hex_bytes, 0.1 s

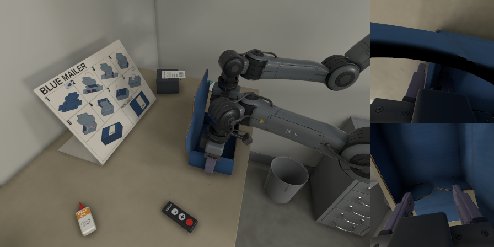R 153 508 642, 0 100 0, -95 0 32, 72. L 92 562 436, -9 99 -8, 28 10 96, 27. Base. Camera 582, 1 66 75, 100 -2 0

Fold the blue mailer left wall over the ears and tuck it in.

8008008008008008003B7800800800800800800FFF800800800
